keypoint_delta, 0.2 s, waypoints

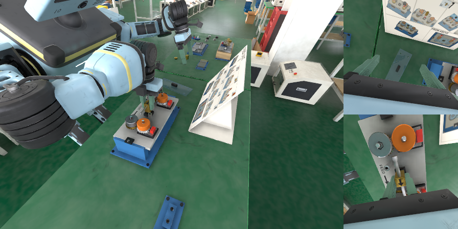R -85 401 466, 0 100 -1, 93 0 -35, 23. L 91 337 788, 29 95 -11, -35 0 -94, 110. Base. Camera 533, 2 69 72, 100 -2 0

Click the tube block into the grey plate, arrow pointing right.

R499510498515500495488500506 L499500500501500500501500500 B501500500
